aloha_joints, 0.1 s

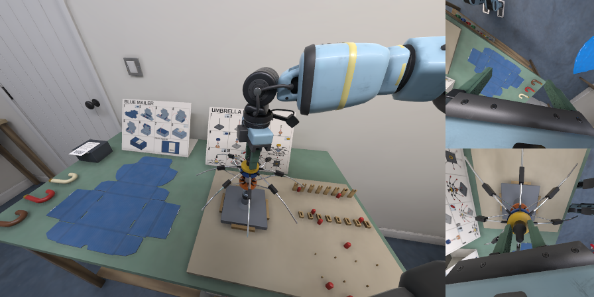R joints 150 32 -120 99 -61 78 150, 498 -172 1069, 0 0 -100, -100 8 0, 33. L joints 17 123 36 87 124 -115 17, 371 466 1292, 0 0 -100, 0 100 0, 110. Torso joints 431. Base. Head -12 36. Camera 186 -18 1357, 79 -17 -59, -21 -98 0
[0.291, 2.139, 0.634, 1.512, 2.170, -2.009, 0.303, 1.00, 2.612, 0.562, -2.088, 1.720, -1.066, 1.367, 2.618, 0.30, 0.431, 0.000, 0.000, 0.000, -0.213, 0.626]

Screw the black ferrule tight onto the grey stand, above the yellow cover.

[0.290, 2.138, 0.633, 1.513, 2.170, -2.008, 0.304, 1.00, 2.558, 0.584, -2.014, 1.719, -1.113, 1.415, 2.146, 0.30, 0.431, 0.000, 0.000, 0.000, -0.212, 0.625]
